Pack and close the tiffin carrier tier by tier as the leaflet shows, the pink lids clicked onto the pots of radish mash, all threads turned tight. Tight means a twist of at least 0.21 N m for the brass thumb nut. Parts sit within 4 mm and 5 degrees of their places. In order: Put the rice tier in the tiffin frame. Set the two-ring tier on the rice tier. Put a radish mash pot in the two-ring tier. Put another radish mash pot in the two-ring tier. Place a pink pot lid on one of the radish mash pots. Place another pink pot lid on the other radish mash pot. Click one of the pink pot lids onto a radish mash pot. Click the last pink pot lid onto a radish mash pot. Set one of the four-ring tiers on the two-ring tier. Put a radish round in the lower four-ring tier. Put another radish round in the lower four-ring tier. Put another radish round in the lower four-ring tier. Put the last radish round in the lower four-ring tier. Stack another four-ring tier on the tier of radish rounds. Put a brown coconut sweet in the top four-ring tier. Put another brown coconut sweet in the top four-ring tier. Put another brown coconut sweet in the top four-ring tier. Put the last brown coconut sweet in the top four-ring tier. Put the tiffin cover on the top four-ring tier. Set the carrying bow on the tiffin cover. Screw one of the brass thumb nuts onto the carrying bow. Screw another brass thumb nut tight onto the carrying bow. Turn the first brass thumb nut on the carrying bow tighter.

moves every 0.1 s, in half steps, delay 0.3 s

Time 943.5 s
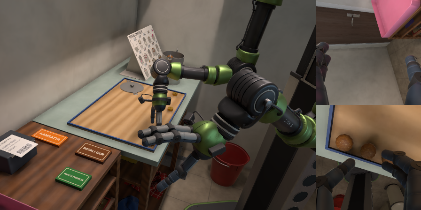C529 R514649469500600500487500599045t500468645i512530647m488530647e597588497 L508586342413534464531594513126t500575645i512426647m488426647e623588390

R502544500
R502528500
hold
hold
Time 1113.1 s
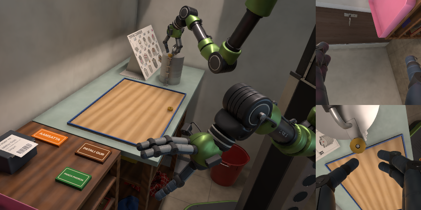C529 R531609601500600501583500444033t500474645i512524647m488525646e585590525 L508593342413534464531594513126t500575645i512426647m488426647e623596390

R506538428500452500500
R506538430500454500500
R506538428500454500500
R506538428498454500500
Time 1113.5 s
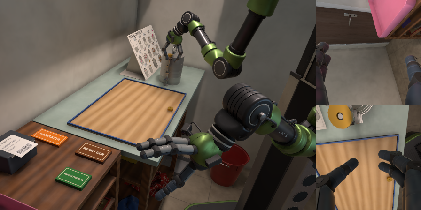C529 R531615589501600500595500469034t500474645i512525647m488525646e589593517 L508593342413534464531594513126t500575645i512426647m488426647e623596390

R504538428498452500500
R506538430498452500500
R506538430500452500500
R506538430500452502500
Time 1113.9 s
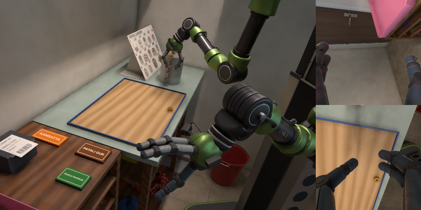C529 R532622577501600501600499496034t500473645i512525647m488525646e593595509 L508593342413534464531594513126t500575645i512426647m488426647e623596390

R506538428498454502500
R506538428498454500500
R506538428498454500500
R504538430500452500500
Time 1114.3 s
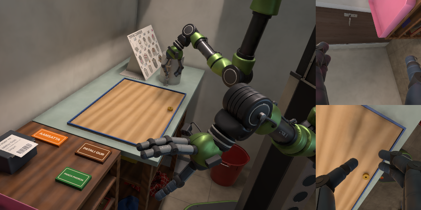C529 R532629565500600501597499524034t500473645i512525647m488525646e597595502 L508593342413534464531594513126t500575645i512426647m488426647e623596390

R506540430500452500500
R506538430500452500500
R506538428498454500500
R504538430498454500500
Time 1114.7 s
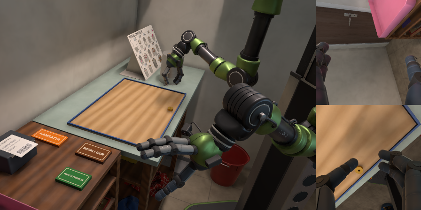C529 R533635553500600501587499549034t500473645i512525647m488525646e601596497 L508593342413534464531594513126t500575645i512426647m488426647e623596390

R506538430498454500500
R506536434498454500500
R506534438498458500500
R505526450500466500500
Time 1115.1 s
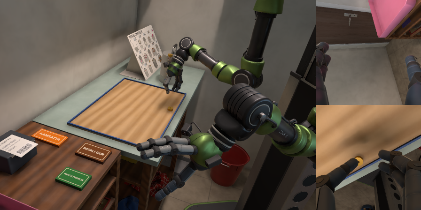C529 R533642541500600501570499571034t500473645i512525647m488525646e605595493 L508593342413534464531594513126t500575645i512426647m488426647e623596390

R504518464500476502500
R503510480
R501506490498494500500
hold
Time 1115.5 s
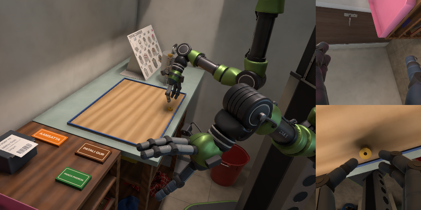C529 R534647531500600501552499585034t500473645i512525647m488525646e609595491 L508593342413534464531594513126t500575645i512426647m488426647e623596390

hold
hold
hold
hold
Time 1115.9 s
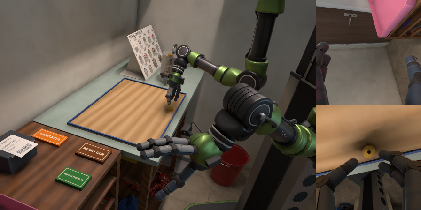C529 R534649529500600500548500588034t500473645i512525647m488525646e609595491 L508593342413534464531594513126t500575645i512426647m488426647e623596390

hold
R502498502
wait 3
R502514502500506500500
R502530502500512500500
R504550502500514500500
R502560500500512502500
